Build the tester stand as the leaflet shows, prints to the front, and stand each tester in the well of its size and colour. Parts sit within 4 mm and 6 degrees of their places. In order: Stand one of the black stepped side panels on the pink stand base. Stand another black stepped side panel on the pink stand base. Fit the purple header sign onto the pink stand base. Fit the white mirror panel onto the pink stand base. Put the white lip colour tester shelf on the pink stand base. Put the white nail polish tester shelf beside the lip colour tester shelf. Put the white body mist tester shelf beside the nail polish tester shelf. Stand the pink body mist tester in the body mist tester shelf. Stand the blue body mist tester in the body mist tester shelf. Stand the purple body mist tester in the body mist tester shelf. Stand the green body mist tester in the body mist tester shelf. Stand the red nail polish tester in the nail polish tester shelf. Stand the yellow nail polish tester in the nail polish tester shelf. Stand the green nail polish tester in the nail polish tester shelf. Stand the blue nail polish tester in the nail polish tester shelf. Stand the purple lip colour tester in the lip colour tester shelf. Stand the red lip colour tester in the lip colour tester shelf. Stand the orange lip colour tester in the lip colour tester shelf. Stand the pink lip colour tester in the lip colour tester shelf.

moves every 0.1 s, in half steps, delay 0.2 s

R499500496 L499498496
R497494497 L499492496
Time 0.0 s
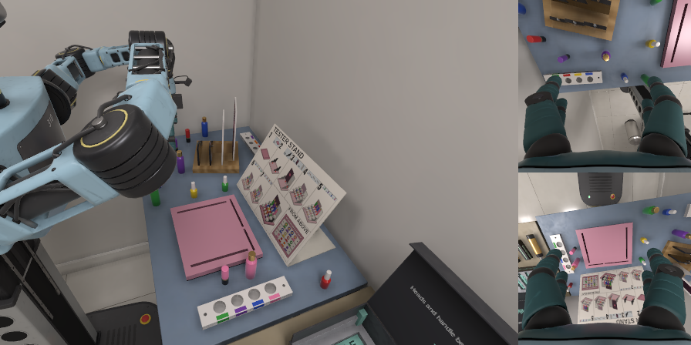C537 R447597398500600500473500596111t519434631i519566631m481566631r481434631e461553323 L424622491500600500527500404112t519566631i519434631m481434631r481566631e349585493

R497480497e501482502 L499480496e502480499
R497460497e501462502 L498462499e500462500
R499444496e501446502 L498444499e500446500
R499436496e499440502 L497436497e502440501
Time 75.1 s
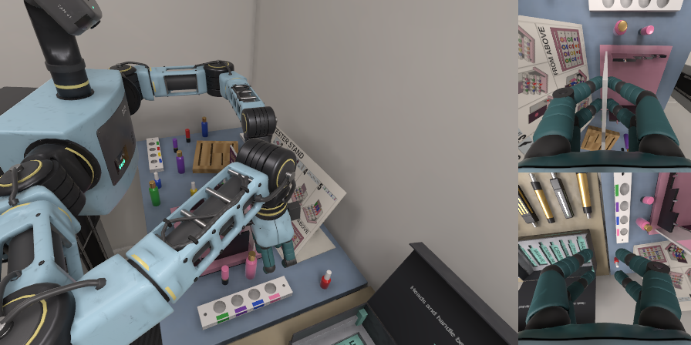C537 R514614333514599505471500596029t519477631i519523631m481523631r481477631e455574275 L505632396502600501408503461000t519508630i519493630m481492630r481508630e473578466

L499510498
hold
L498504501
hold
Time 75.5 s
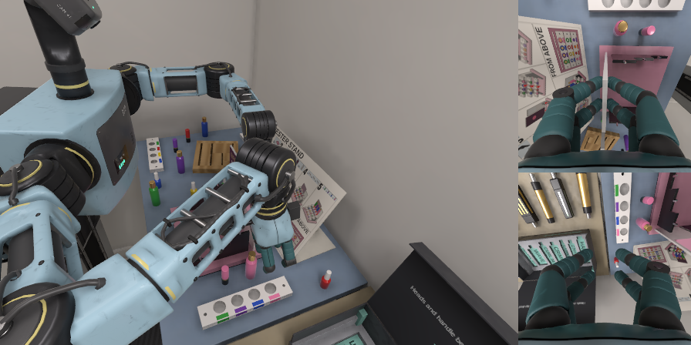C537 R514614333514599505471500596029t519477631i519523631m481523631r481477631e455574275 L506634395502600501408503461000t519508630i519493630m481492630r481508630e473579465

hold
L499498502
hold
hold
hold
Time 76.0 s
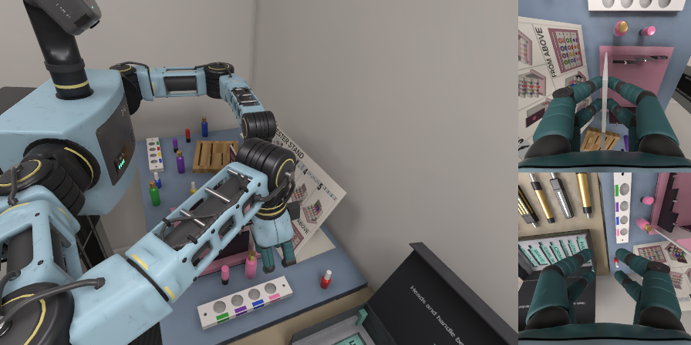C537 R514614333514599505471500596029t519477631i519523631m481523631r481477631e455574275 L506634395502600501408503461000t518508630i519493630m481492630r481508630e474579465

hold
L496500501t500487494i500522487m500522487r500479488
Lt500496498i500507497m500507497r500493497
Lt500501500i500499500m500499500r500501500
Lt500503500i500497500m500497500r500503500
L499500502t500504500i500497500m500496500r500504500
hold
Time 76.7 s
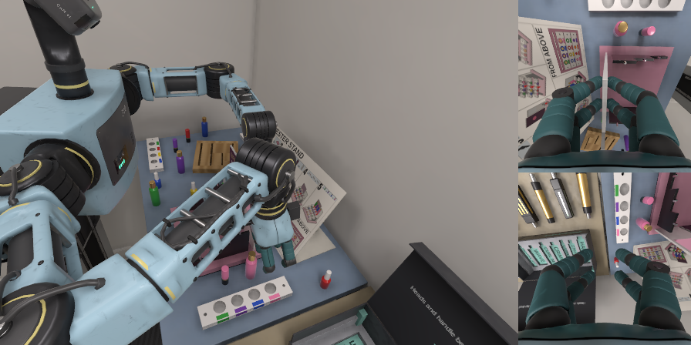C537 R514614333514599505471500596029t519477631i519523631m481523631r481477631e455574275 L506634395502600501408503461002t518510630i519491631m481491631r481509631e474579465

Lt500501500
Lt500501500i500497500m500498500r500502500
Lt500501501i500497500m500498500r500502500
Li500497500
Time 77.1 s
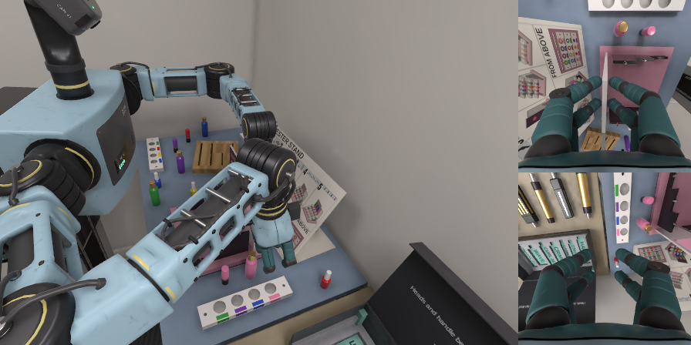C537 R514614333514599505471500596029t519477631i519523631m481523631r481477631e455574275 L506634395502600501408503461008t518513630i519489631m481487631r481513631e474579465

Lt500501501i500498500
Lt500501500
hold
Lm500499500
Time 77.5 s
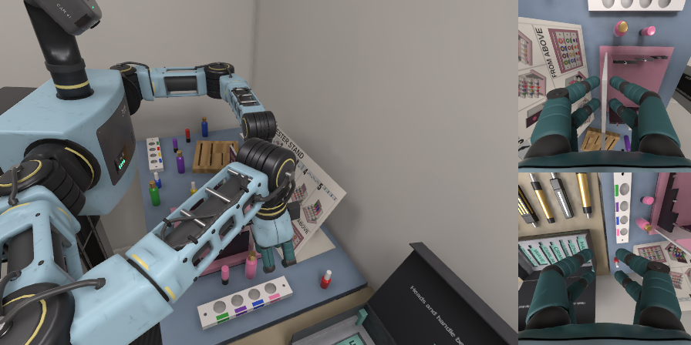C537 R514614333514599505471500596029t519477631i519523631m481523631r481477631e455574275 L506634395502600501408503461012t518514631i519486631m481486631r481514631e474579465

hold
hold
Lt500506500i500494500m500494500r500507500
hold
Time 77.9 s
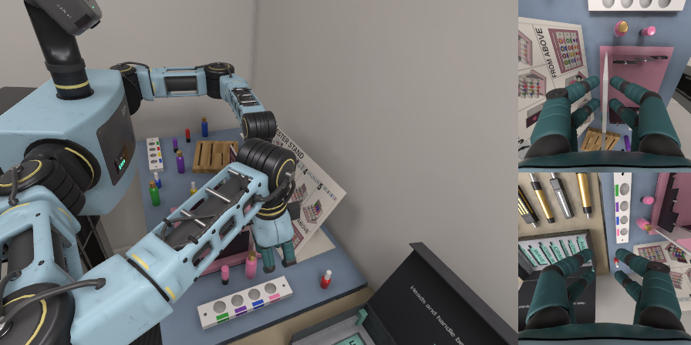C537 R514614333514599505471500596029t519477631i519523631m481523631r481477631e455574275 L506634395502600501408503461013t518515631i519485631m481485631r481514631e474579465

hold
Li500497500
L497494503
L497474503
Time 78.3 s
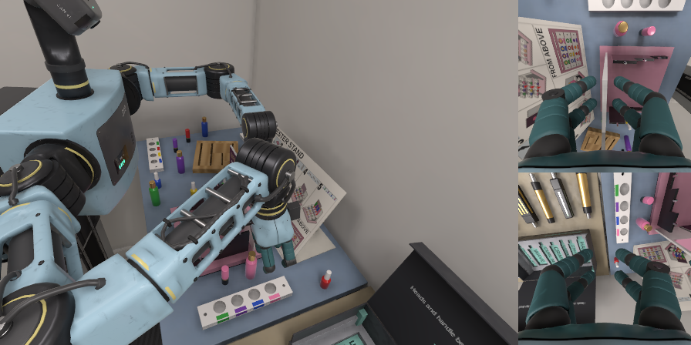C537 R514614333514599505471500596029t519477631i519523631m481523631r481477631e455574275 L506634395502600501408503461024t518520631i519480631m481480631r481520631e474579465

L497450503
L497424503
L492410508
L482420534
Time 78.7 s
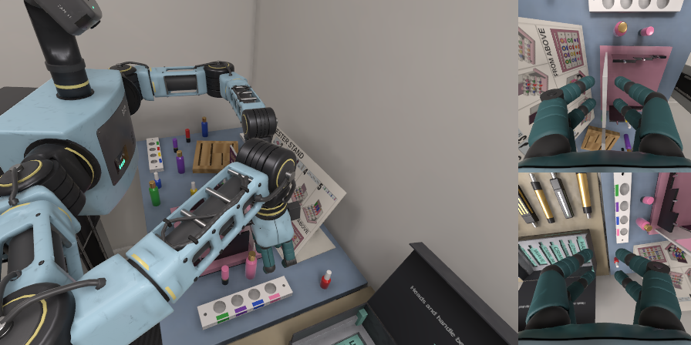C537 R514614333514599505471500596029t519477631i519523631m481523631r481477631e455574275 L506630395502600501408503461026t519521631i519479631m481479631r481521631e473578465

L468438565
L455456601e465482594
L443470629502500499500
L439480645
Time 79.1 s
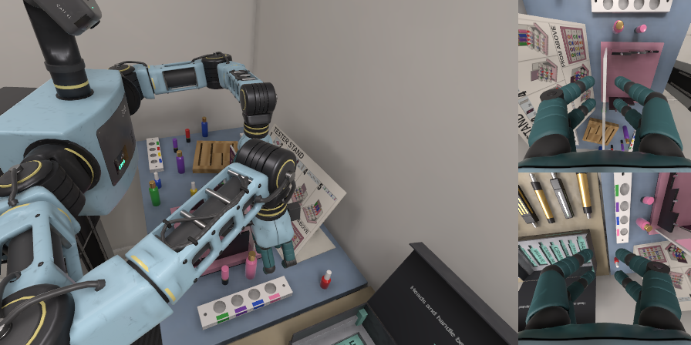C537 R514614333514599505471500596029t519477631i519523631m481523631r481477631e455574275 L504617400503600501408503461026t519521631i519479631m481479631r481521631e472573469

L439488653502500499500
L446498655502498499500
L453504657t500508500i500492500m500492500r500507500
L464514659504498499500t500520500i500481500m500480500r500519500e386520599
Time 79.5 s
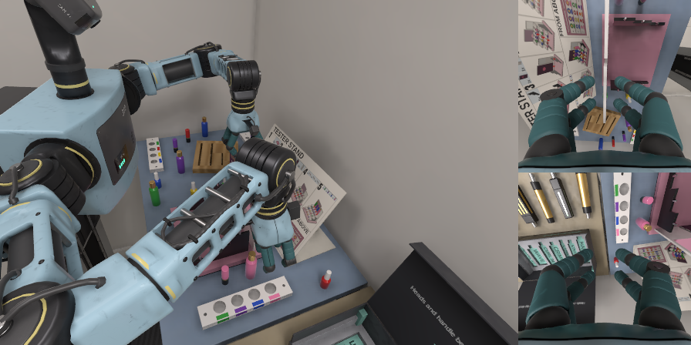C537 R514614333514599505471500596029t519477631i519523631m481523631r481477631e455574275 L495613422504600501408504461026t518521631i519479631m481479631r481521631e461572490

L474524658504500499500t500522500i500478500m500478500r500522500e378518586
L484536657504500499500
L496544654503500497500
L507554651
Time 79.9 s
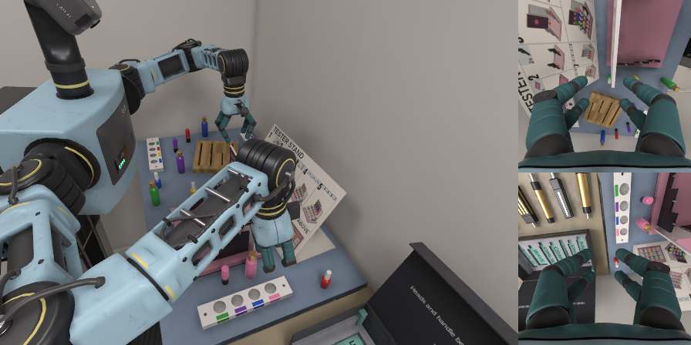C537 R514614333514599505471500596029t519477631i519523631m481523631r481477631e455574275 L488615451506600502408506461061t518540631i519462631m481462631r481538631e437576511

L516564647505498497500
L524572645505498497500
L527580640505500495500
L532584636
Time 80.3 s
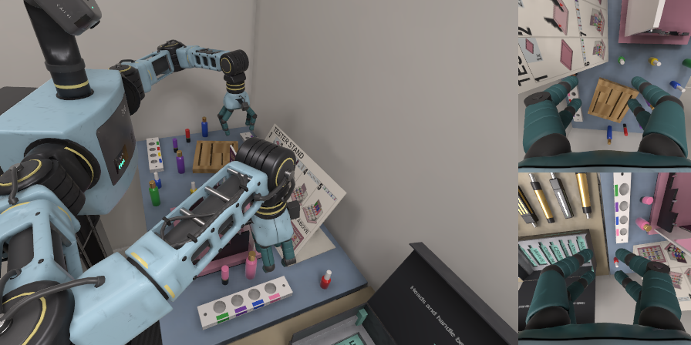C537 R514614333514599505471500596029t519477631i519523631m481523631r481477631e455574275 L490624476508600502409508460071t518544631i519456631m481457631r481544631e421581517

L534588634
L536594629503498497500
L539598624
L543602621505500495500
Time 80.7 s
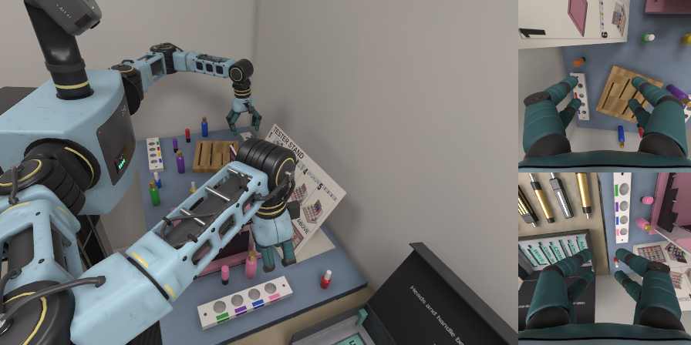C537 R514614333514599505471500596029t519477631i519523631m481523631r481477631e455574275 L495636496509600503409509461071t518544631i519456631m481456631r481544631e417583518

L544602619e543518491
L545604616
L546602610
L540598597
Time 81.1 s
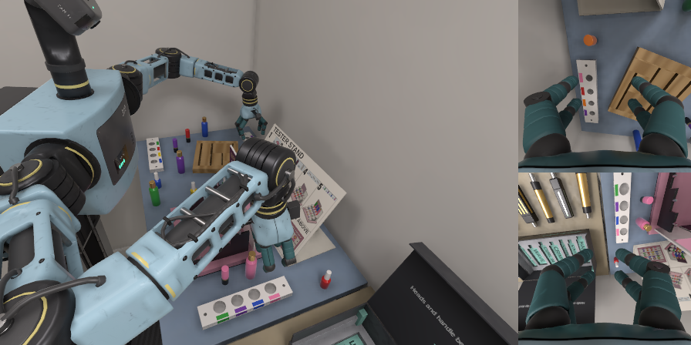C537 R514614333514599505471500596029t519477631i519523631m481523631r481477631e455574275 L503653516510599503409510460072t518544631i519456631m481456631r481544631e421586517

L531590579
L520576553
L508558529
L501534512
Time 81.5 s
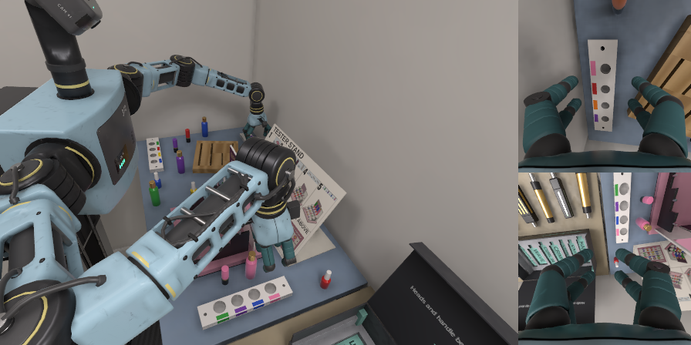C537 R514614333514599505471500596029t519477631i519523631m481523631r481477631e455574275 L510670533510599503409511460072t518544631i519456631m481456631r481544631e433592513

L497516505503500497500
L498506501
hold
hold
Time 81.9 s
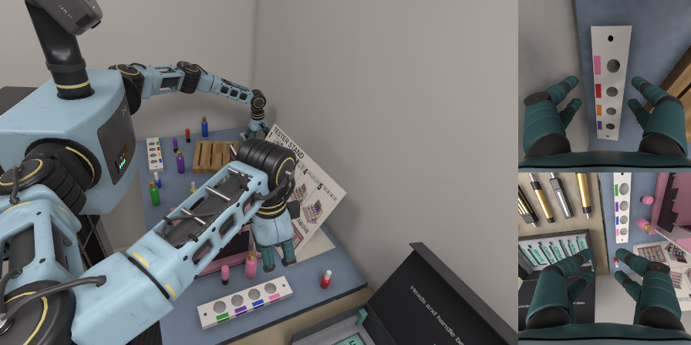C537 R514614333514599505471500596029t519477631i519523631m481523631r481477631e455574275 L512677537511599504409512460072t518544631i519456631m481456631r481544631e437595510

hold
L498498499
hold
L497496497
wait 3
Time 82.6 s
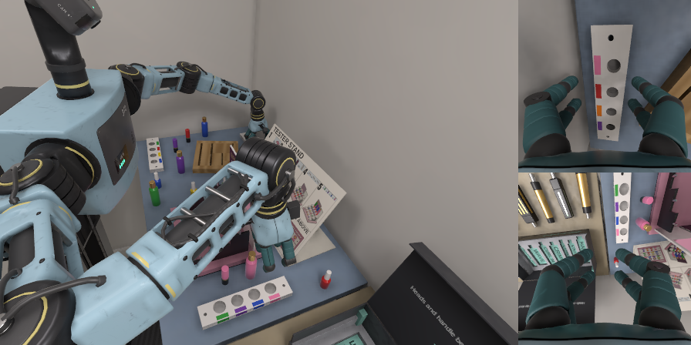C537 R514614333514599505471500596029t519477631i519523631m481523631r481477631e455574275 L512678537512599505409513461072t518544631i519456631m481456631r481544631e437596510

L497520497
L495542495500498500500
L494556493
L495554495t500495500i500505500m500506500r500494500
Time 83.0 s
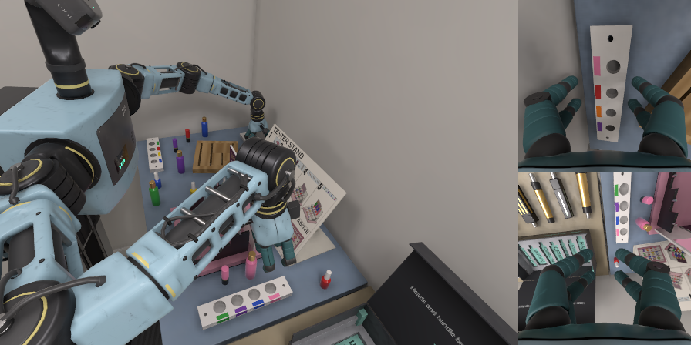C537 R514614333514599505471500596029t519477631i519523631m481523631r481477631e455574275 L511679536512599505409513460072t518544631i519456631m481456631r481544631e437596510

L497536497
Lt500495500
L498504499t500495500i500505500m500505500r500495500
Lt500495500i500505500m500505500r500495500
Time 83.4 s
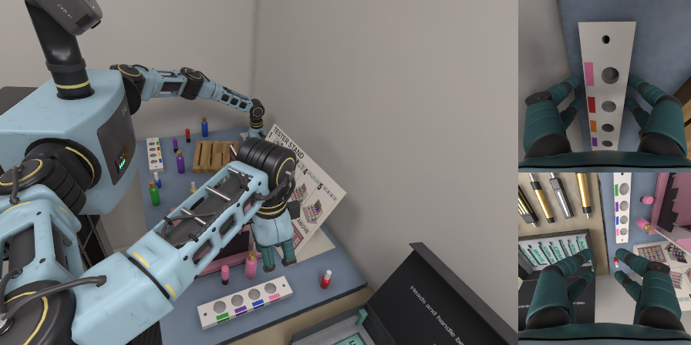C537 R514614333514599505471500596029t519477631i519523631m481523631r481477631e455574275 L511687536512599505409513460063t518540631i519460631m481461631r481540631e440600507

Lt500495500i500505500m500505500r500495500
Lt500495500i500505500m500505500r500495500
Lt500495500i500505500m500500501r500495500
Lt500500501i500501500r500499500
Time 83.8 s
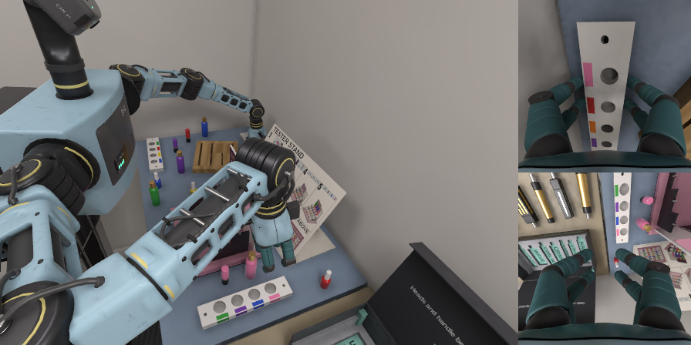C537 R514614333514599505471500596029t519477631i519523631m481523631r481477631e455574275 L511687536511599505409512460055t518536631i519464631m481465631r481536631e440600507

Lt500492499i500513498m500514498r500487499
Lt500483496i500526493m500528492r500474494
Lt500476493i500537487m500537487r500464488
L498498501i500535488m500535488
L498476499502502499500
L495450497501504498500r500466489
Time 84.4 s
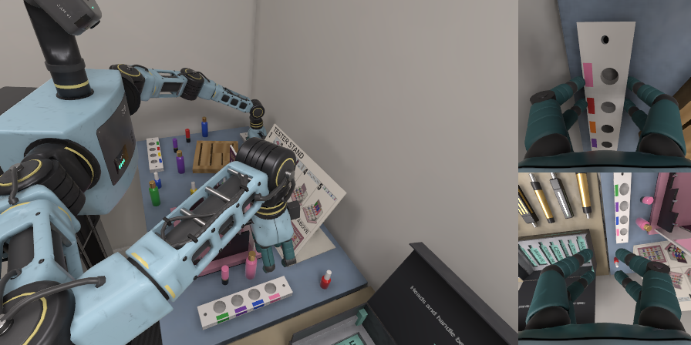C537 R514614333514599505471500596029t519477631i519523631m481523631r481477631e455574275 L511688536511599505409512460050t518533630i519467631m481467631r481533630e440601507

L482414488501518498500e456450537
L468386480500532500500
L452368469500548500500
L445360463500558500500
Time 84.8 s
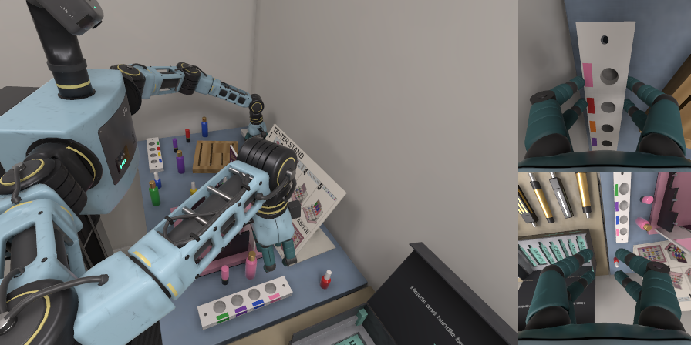C537 R514614334514599504471500596029t519477631i519523631m481523631r481477631e455574275 L510679535512599505407513465050t519533630i519467631m481467631r481533631e436597510

L442356460501564502500
L442354460499566502500
L440354460499568502500
L439356458499568502500
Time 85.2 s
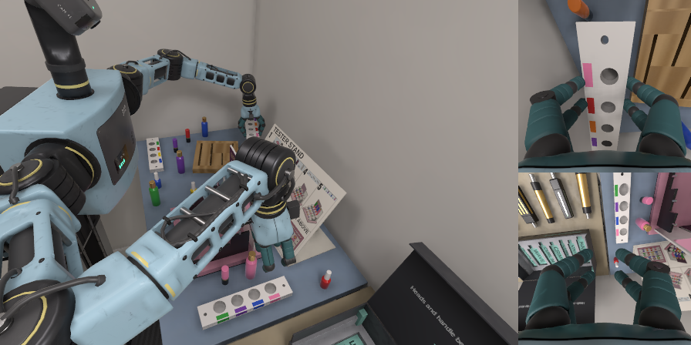C537 R514614333514599505471500596029t519477631i519523631m481523631r481477631e455574275 L501656529514599501401514497050t519533630i519467631m481467631r481533631e421587517

L442358451501570502500
L443362443501574502500
L450374422501580502500
L459392399501584502500
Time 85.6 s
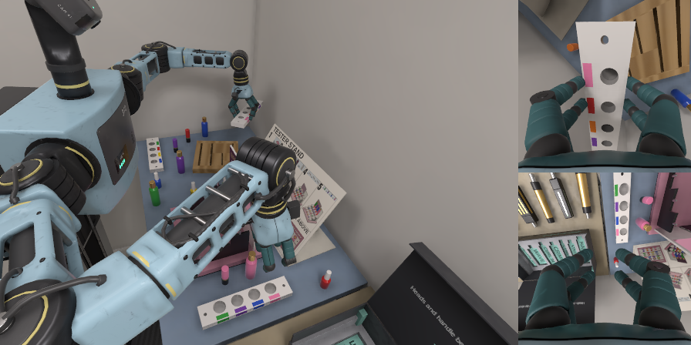C537 R514614333514599504471500596029t519477631i519523631m481523631r481477631e455574275 L491630520513599495410514540050t519533630i519467631m481467631r481533631e407582519

L471420375501586502500
L483444360501586502500
L490462347499586502500
L495474342499584502500e564492493
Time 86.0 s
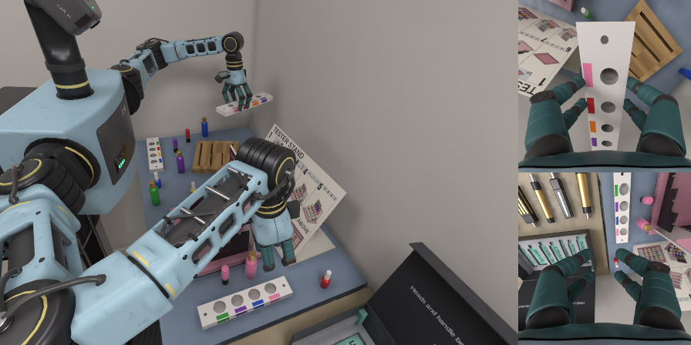C537 R514614333514599504471500596029t519477631i519523631m481523631r481477631e455574275 L486615502509599491439513578050t519533630i519467631m481467631r481533631e408581519

L497480341498584501500e575484488
L497482341498584501500e590482482
L497482339498584501500
L496482338500582500500
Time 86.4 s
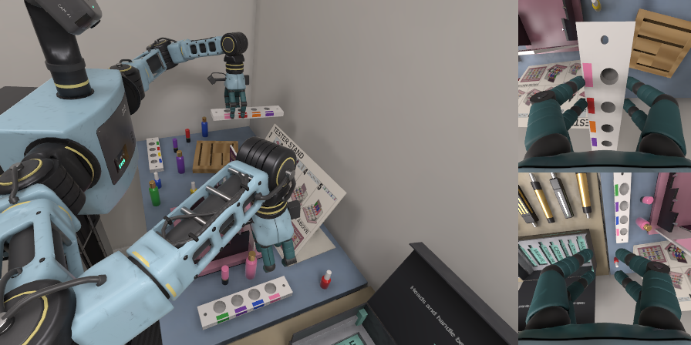C537 R514614333514599504471500596029t519477631i519523631m481523631r481477631e455574275 L486612479503599488476512596050t519533630i519467631m481467631r481533631e416579518

L498482339498582501500
L498484337498582499500
L497486339498584499500e624482421
L492490339498584499500e619484410
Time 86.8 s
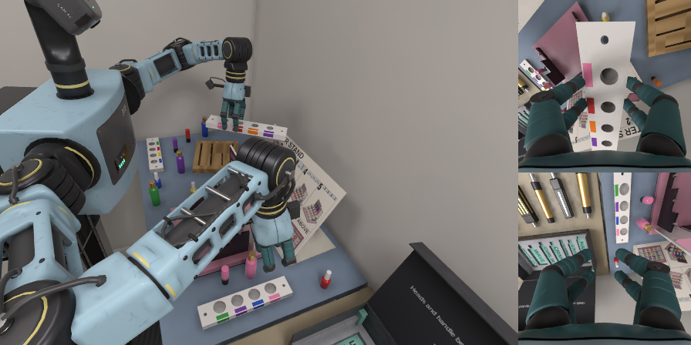C537 R514614333514599504471500596029t519477631i519523631m481523631r481477631e455574275 L486609449496599489529512595050t519533630i519467631m481467631r481533631e439576510

L482510346498582499500e605488406
L468534357498578499500
L451570387498566499500
L435598420498550501500
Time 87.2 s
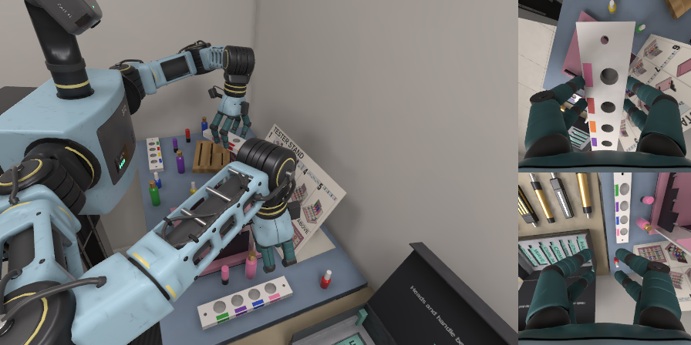C537 R514614333514599504471500596029t519477631i519523631m481523631r481477631e455574275 L485610426491599491565512575050t519533630i519467631m481467631r481533631e454574499

L426620454498536501500
L419630476496526499500e501558498
L418634487496520499500e495560503
L417634491498518499500e493564504
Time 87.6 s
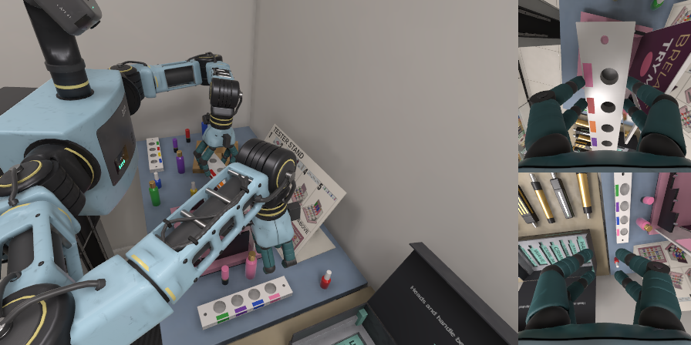C537 R514614333514599505471500596029t519477631i519523631m481523631r481477631e455574275 L473630413489599495584512552050t519533630i519467631m481467631r481533631e462582490

L417634491498518501500e494564500
L419632493498516501500
L428622492498514501500
L441608495498512501500
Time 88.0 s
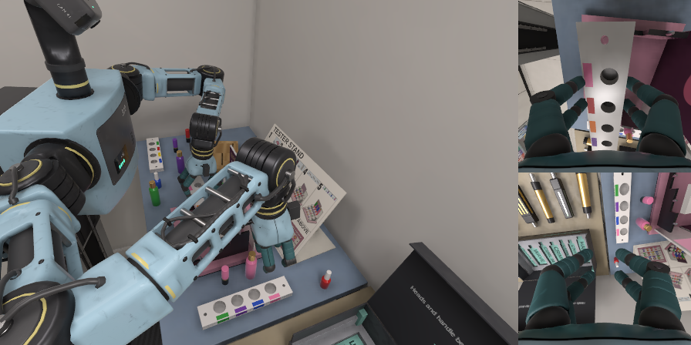C537 R514614333514599505471500596029t519477631i519523631m481523631r481477631e455574275 L462650411488599495589512545050t519533630i519467631m481467631r481533631e462590490

L458584497
L475562500498506499500
L488536501
hold
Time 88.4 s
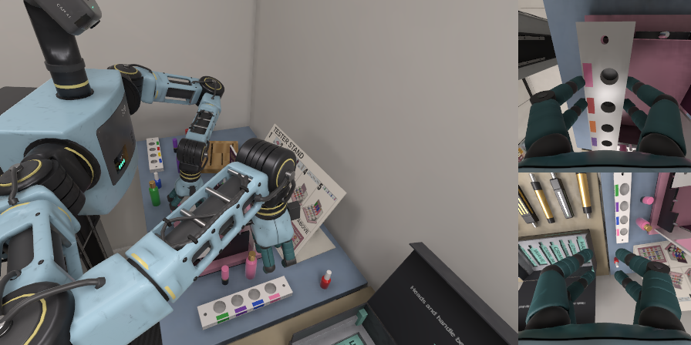C537 R514614333514599505471500596029t519477631i519523631m481523631r481477631e455574275 L453669410488599496591513539050t519533630i519467631m481467631r481533631e461601488

hold
hold
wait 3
L499498502
hold
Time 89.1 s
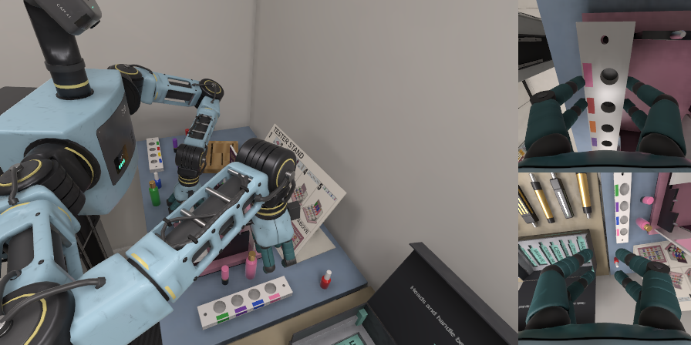C537 R514614333514599505471500596029t519477631i519523631m481523631r481477631e455574275 L452671410488599495592513538050t519533630i519467631m481467631r481533631e460602488

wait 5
L499500502
L498502507497500497500
L501504510
L503504512497500497500
L506506509
L503508505
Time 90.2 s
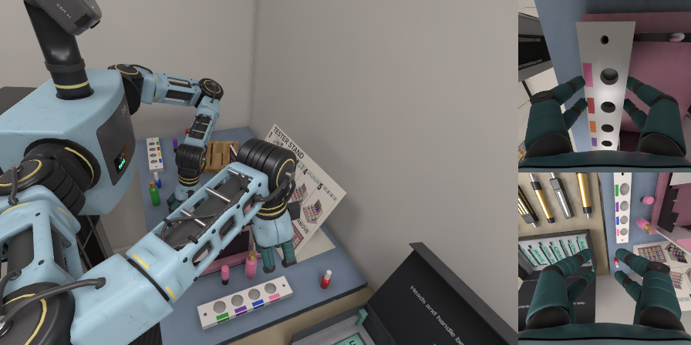C537 R514614333514599505471500596029t519477631i519523631m481523631r481477631e455574275 L452671411489599495592512538050t519533630i519467631m481467631r481533631e459602489

L502510501
L501512502
L498512501
L498512501
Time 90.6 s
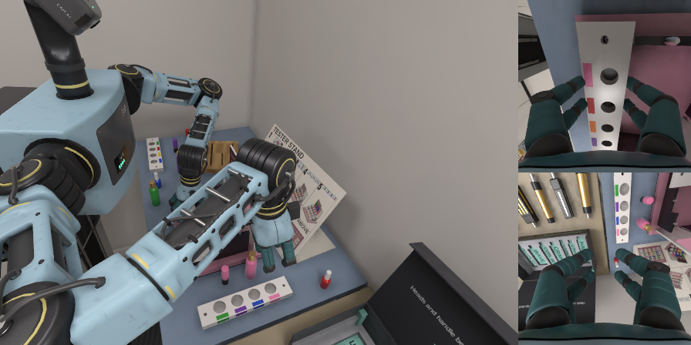C537 R514614333514599505471500596029t519477631i519523631m481523631r481477631e455574275 L454673412489599494592512538050t519533630i519467631m481467631r481533631e458603490

L498512501
L499512502
L499512502
L498512501
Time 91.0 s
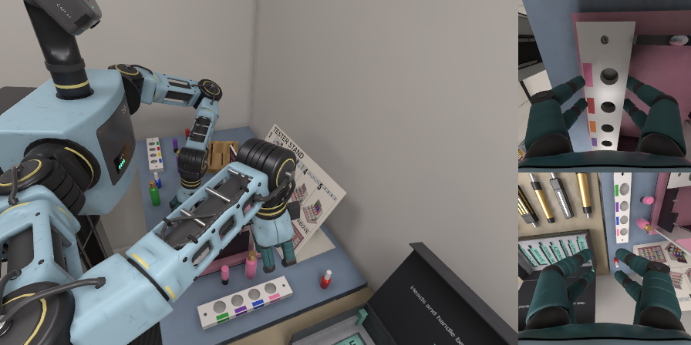C537 R514614333514599505471500596029t519477631i519523631m481523631r481477631e455574275 L454676412490599494592512538050t519533630i519467631m481467631r481533631e458604490

L498510501
hold
hold
hold
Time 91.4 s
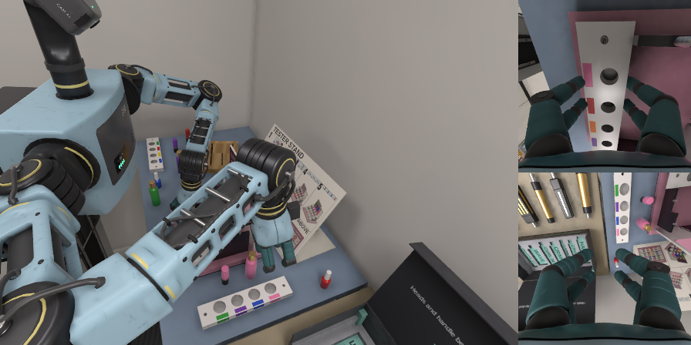C537 R514614333514599505471500596029t519477631i519523631m481523631r481477631e455574275 L454677412490599494592512538050t519533630i519467631m481467631r481533631e458605490

L498498501
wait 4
L498498501
hold
hold
L498500501t500485497i500525493m500525493r500475493
Lt500495500i500508499m500507499r500493499
Lt500501500i500499500m500499500r500501500
Lt500503500i500497500m500497500r500503500
Lt500505500i500495500m500494500r500505500
Lt500507500i500493500m500493500r500507500
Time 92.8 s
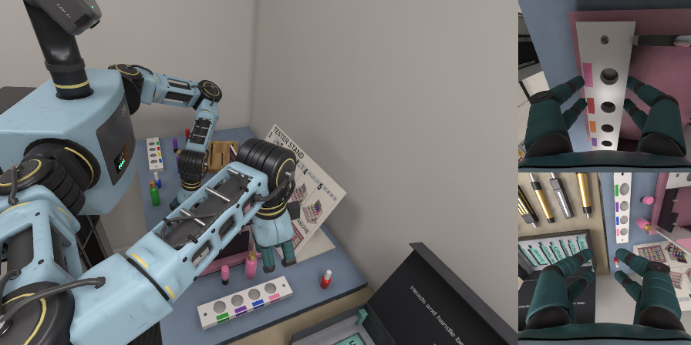C537 R514614333514599505471500596029t519477631i519523631m481523631r481477631e455574275 L454677412490599494592512538052t519534630i519466631m481466631r481534631e458605490

Lt500505501
Li500497500m500497500r500503501
L497494503
L497478503
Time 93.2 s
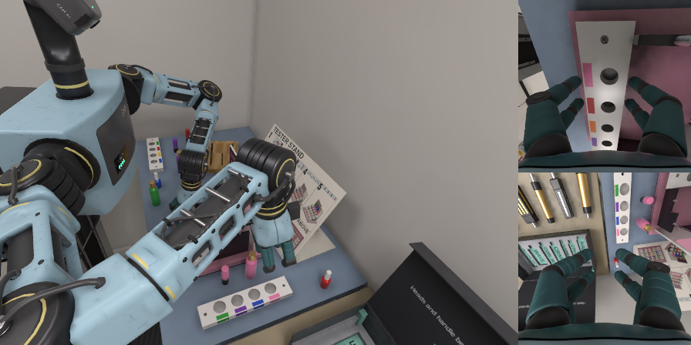C537 R514614333514599505471500596029t519477631i519523631m481523631r481477631e455574275 L454677412490599494592512538065t519541630i519460631m481460631r481540631e458605490

L498456501
L504430499500498500500
L514408496500496500500
L532388489500492500500
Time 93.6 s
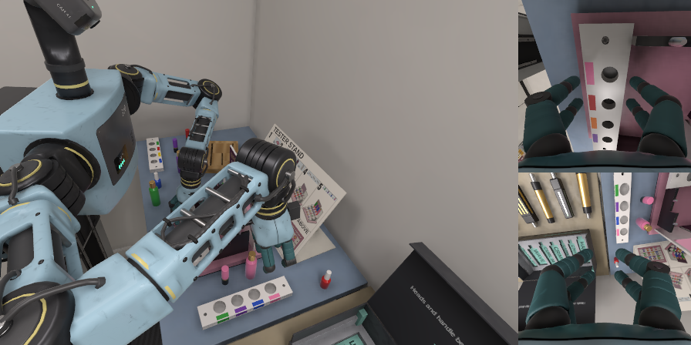C537 R514614333514599505471500596029t519477631i519523631m481523631r481477631e455574275 L454674412490599494592512538066t519541631i519459631m481459631r481541631e458603490

L550374485502490499500
L561366482502488499500
L568362482500486500500
L567360486500480500500e520432482
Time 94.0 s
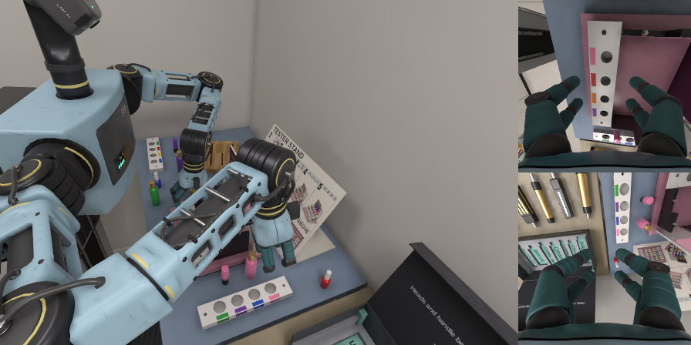C537 R514614333514599505471500596029t519477631i519523631m481523631r481477631e455574275 L460654410491599494590511542066t519541631i519459631m481459631r481541632e462593490

L564360499500474500500e512430491
L556360524502462499500
L549366551502448499500t500503500i500497500m500497500r500503500
L533388586501434498500
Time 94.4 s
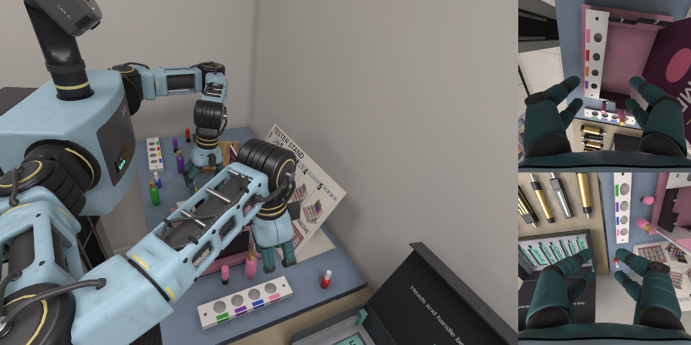C537 R514614333514599505471500596029t519477631i519523631m481523631r481477631e455574275 L470634408492599493585511551066t519541631i519459631m481459631r481541632e464585488

L516410616501424498500
L497438637504418499500
L484462649504414499500
L473482654504414501500
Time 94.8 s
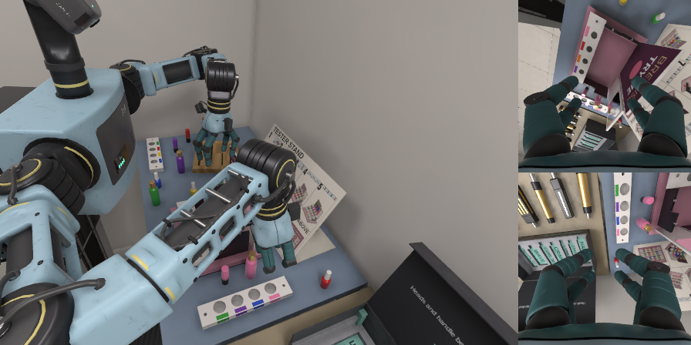C537 R514614333514599505471500596029t519477631i519523631m481523631r481477631e455574275 L477614420495600491564510577071t519544631i519457631m481457631r481544632e457576496

L467496656504416501500
L463504657505418503500
L463506655505418503500
L461506655505418503500
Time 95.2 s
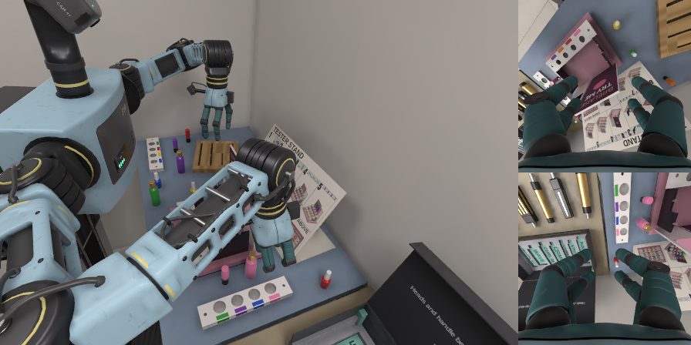C537 R514614333514599505471500596029t519477631i519523631m481523631r481477631e455574275 L474609445500600491520509598072t519544631i519456631m481456631r481544632e435577512

L461506655507418502500
L458510654507416504500e368516502
L455518651505416505500e378518491
L447530644505414505500e384518483
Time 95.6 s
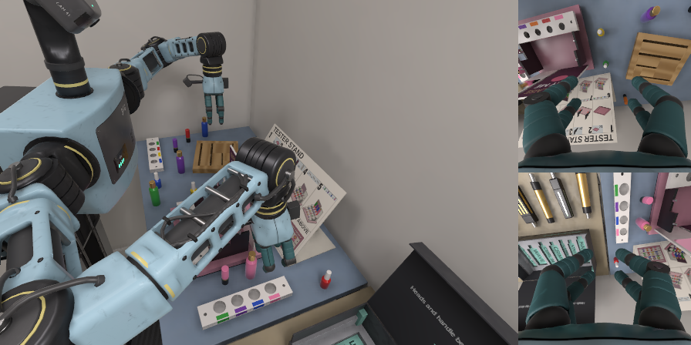C537 R514614333514599505471500596029t519477631i519523631m481523631r481477631e455574275 L468611471503600493474507596072t519544631i519456631m481456631r481544632e409579519

Re502498501 L441544638505412505500e388514474
L432564624505412505500e390508467
L423582607503414503500e394504460
L415600585503420503500e398504453
